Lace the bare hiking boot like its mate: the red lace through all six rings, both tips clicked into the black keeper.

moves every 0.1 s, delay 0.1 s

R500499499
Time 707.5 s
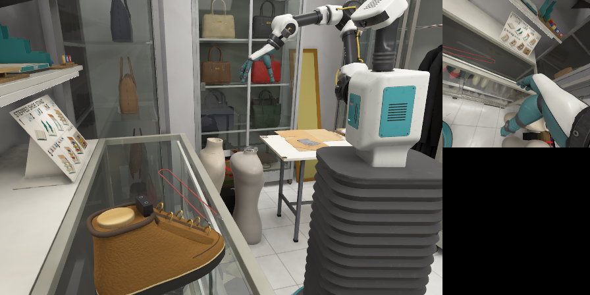C518 R533524553500600500400500502096t515488623i521606624m504606625r487607622l472604602e629462583

Rm500498500
Ri498500500m500481499r500489501l500498501
Ri496500500m500456485r500458494l502476507
R500498498i495500500m502445462r502437467l506446496
Rm502460457r503450448l507439468
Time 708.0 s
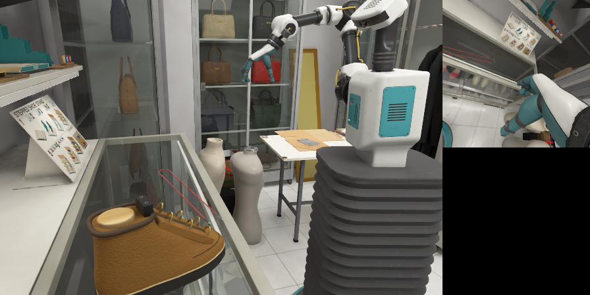C518 R533524553500600500400500502076t515488623i517605624m505552599r488550602l476562605e629463583

Ri498500500m502483469l505462455
Rl501489465
Rm500499494l500500486
Rt500501500i500499500m500500496r500501495l500501494
Rt500512501i500489501
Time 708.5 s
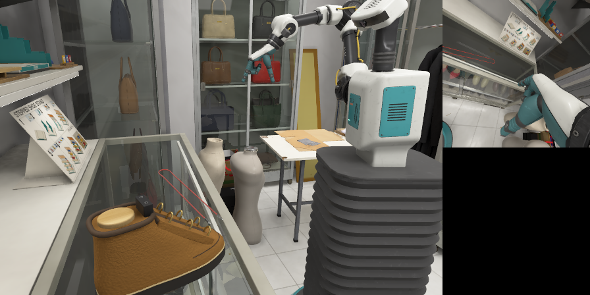C518 R533524553500600500400500502071t515488623i515605624m506543576r490540569l478538562e629462583

Rt500514501i500487501
Rt500513499i500485495
Rt500511493i500486487
Rt500513485i500487484
Rt501510484i501490488
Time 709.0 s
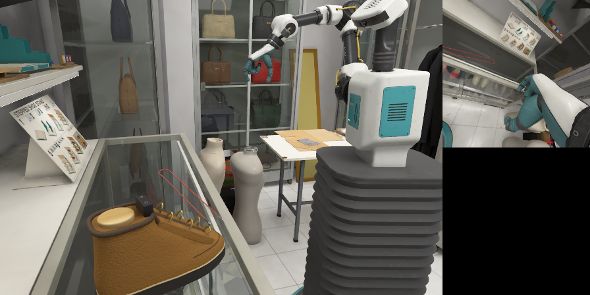C518 R533524553500600500400500502033t516513614i516578610m506544575r490540566l478539560e629462583

Rt501511489i501490495
Rt501511496i501491499
Rt501512499i502488500
Rt501509500i501495500
Ri501495500
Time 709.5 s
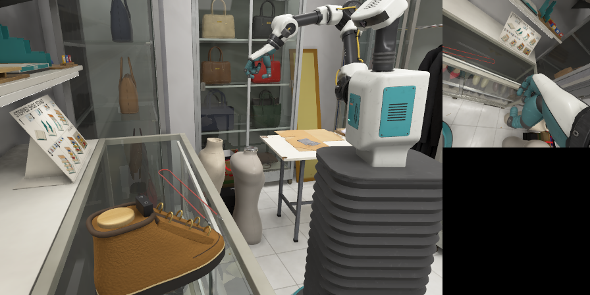C518 R533524553500600500400500502012t517527607i518565608m506544575r490540566l478539560e629462583

Rt500503500i500496500
Rt499498499i500496499m500500499r500500499l500501499
Rt501506496i502488494m500500497r500500497l501501498
Rt500503500i500499500m501500500r499500500l501500500
Rm500500501r500500501l500500501
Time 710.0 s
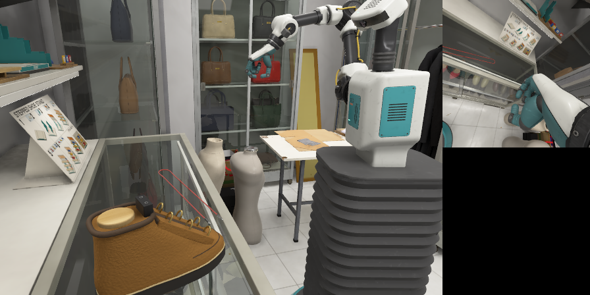C518 R533524553500600500400500502002t518533605i519556605m506543573r490540565l479539559e629462583

Rt500504499i500499500m500500501r500500501l500499500
Rt500500501i499502501m500500501l500500501
Rt500499501
Rt500498501
Ri500501500
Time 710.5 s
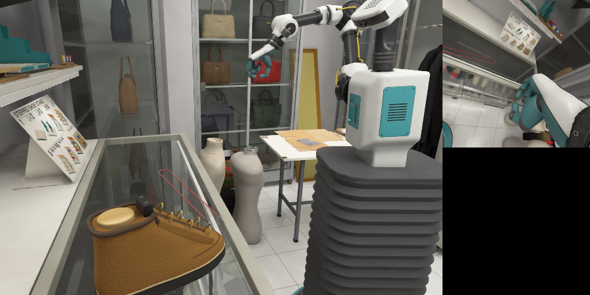C518 R533524553500600500400500502004t517533606i518561608m507543575r490540566l478539559e629462583

Rl500500499
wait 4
R501498498
hold
hold
hold
R500496499
R501489499e502494504
R502479498500500501500e504485504
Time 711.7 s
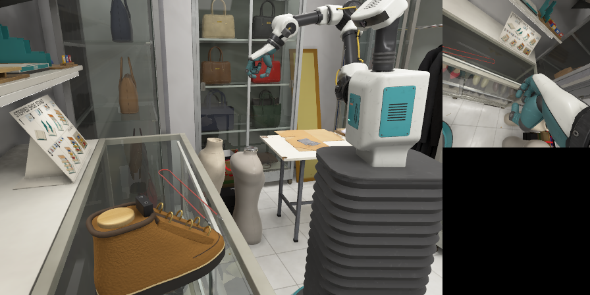C518 R533523553500600500400500502004t517533606i518561608m507543575r490540566l478539559e630462583

R504469498500500502500e508478503
R506464498500500502500e510478502
R506466498500500502500e509479502
R504470499e507479503
R502474499500500501500e505479504
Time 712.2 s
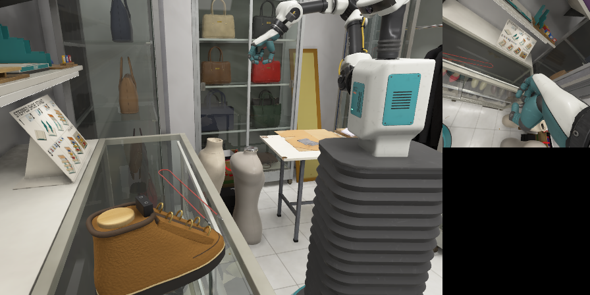C518 R536508553497600499400497502004t517533606i518561608m507543575r490540566l478539559e635450582

R502475499500500501500e504479504
R502476498e504479504
R501480498e502480505
R500489498e500487505
hold
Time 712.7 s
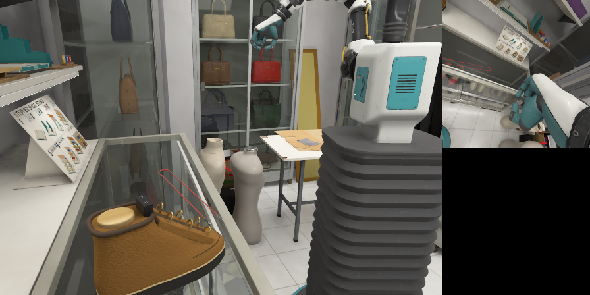C518 R537496553496600499400496502004t517533606i518561608m507543575r490540566l478539559e636439583

hold
hold
hold
hold
B500501501
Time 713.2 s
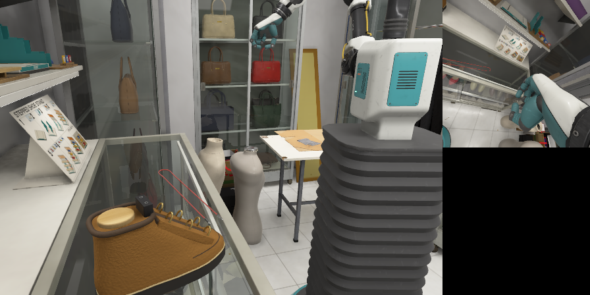C518 R537496553496600499400496502004t517533606i518561608m507543575r490540566l478539559e636439583

B501504509
B503511521
B504518534
R497498494501500500500 B505524545
B506529555
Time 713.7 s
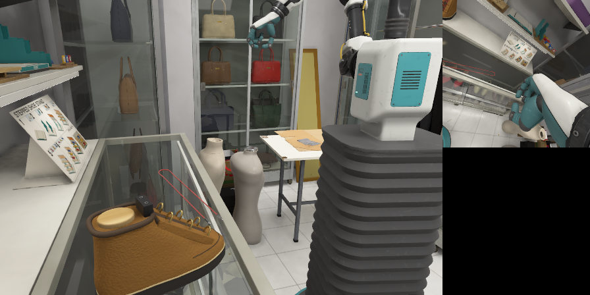C518 R530496537496600499400496493004t517533606i518561608m507543575r490540566l478539559e625438575

B507533564
B507536570
B507539574
B507540576
B507539574
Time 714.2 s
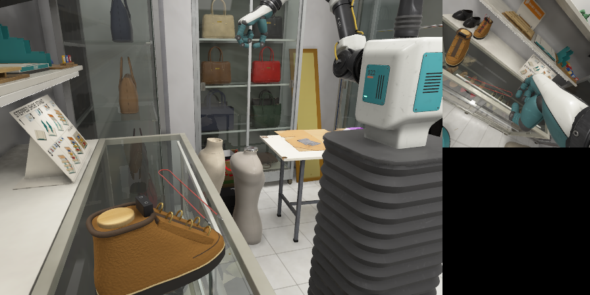C518 R518496483496600498407496464004t517533606i518561608m507543575r490540566l478539559e601439551

B507537570
B506534566
B505529557
B505525549
B504519538
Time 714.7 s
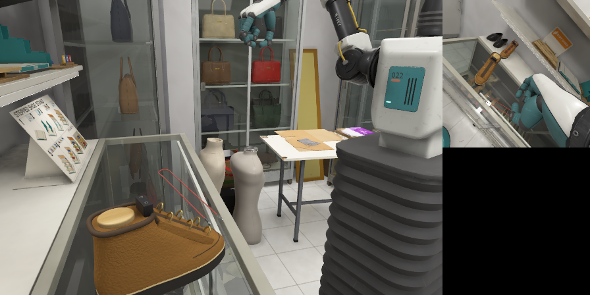C518 R520496443497600497417496444004t517533606i518561608m507543575r490540566l478539559e585439527

B503513525
B502506511
hold
hold
hold
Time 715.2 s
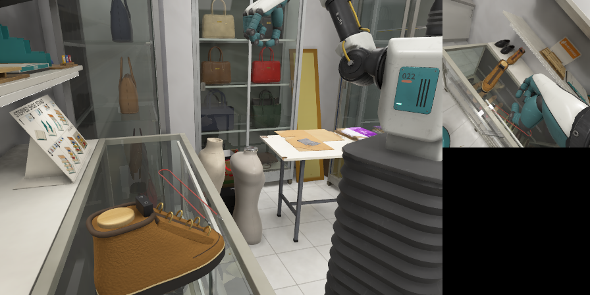C518 R521496438497600497419496442004t517533606i518561608m507543575r490540566l478539559e582439521

hold
hold
hold
hold
hold
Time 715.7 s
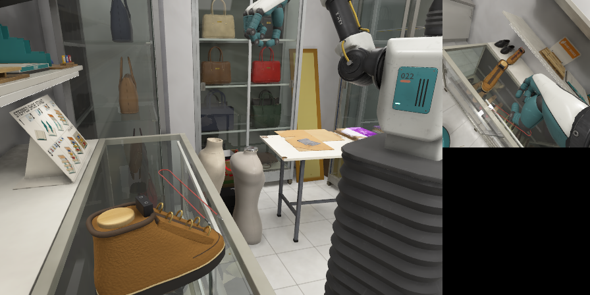C518 R522496437497600497419496441004t517533606i518561608m507543575r490540566l478539559e583439521

hold
hold
R501498496498501499500
R502498493496502498500
R502498491492503496500
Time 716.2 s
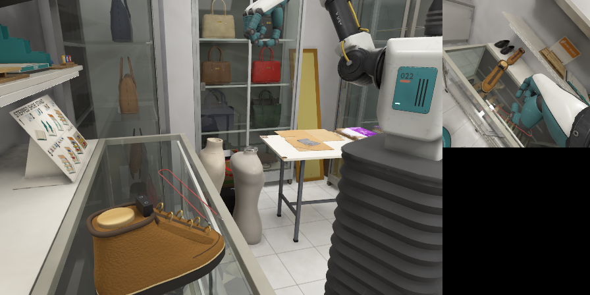C518 R522496436499600493418495443004t517533606i518561608m507543575r490540566l478539559e582439521

R502497489489504494500
R502496487486505492500
R503494484484506490500
R503492482481507488500
R503490481478509486500
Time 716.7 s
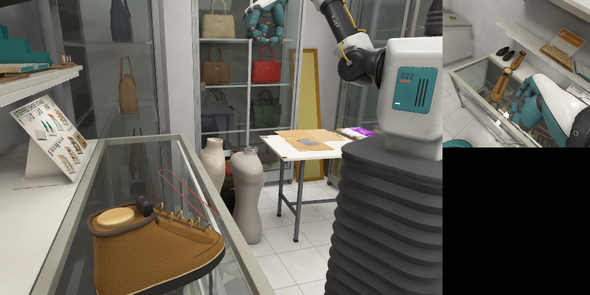C518 R523494429511594469412495452004t517533606i518561608m507543575r490540566l478539559e577443525

R502487481475510483500
R500484481473511480500
R498481482472512477500
R496478483471513475500
R493475486469513472500
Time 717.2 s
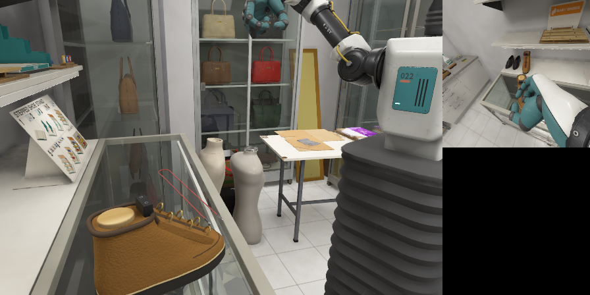C518 R524484419530561427405511470004t517533606i518561608m507543575r490540566l478539559e568454533

R490473489467514468500
R485473494466514465500
R480473499466513462500
R475475504465512459500
R470478509464512456500
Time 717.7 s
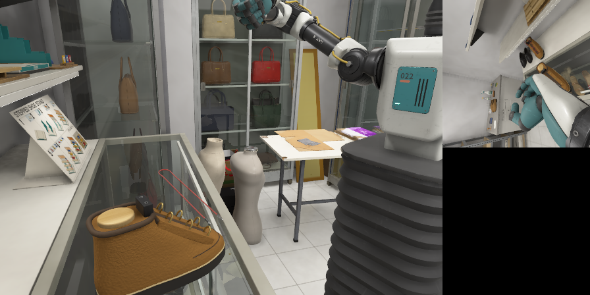C518 R515468416525489404420554473004t517533606i518561608m507543575r490540566l478539559e557472540

R466484514464512453500
R462491517464511451500
R459499520464509450500
R457508522463508448500
R456518524463507447500
